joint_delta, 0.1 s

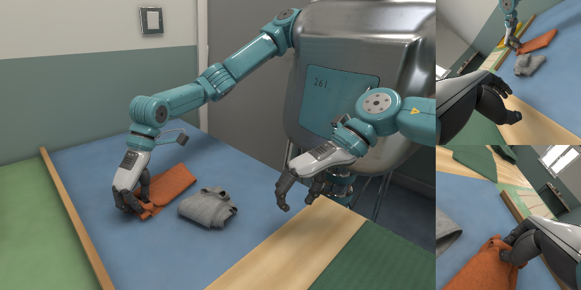R joints 65 11 -47 51 44 -58 -2, 670 -113 819, -5 -2 -100, 89 46 -5, 5, tips 15 29 125, 22 49 125, 4 50 126. L joints 78 51 -96 138 24 -72 78, 414 124 882, 8 -4 -100, -94 33 -9, 44, tips 15 -17 125, 21 -76 125, 4 -76 125. Torso joints 280. Base. Camera 775 344 1216, -52 -71 -47, -81 58 2

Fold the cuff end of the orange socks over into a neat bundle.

R495517502542497477516495t501517495i498491496m501496497 L500500500501500500500499t500500500i500500500m500500500 B500500500
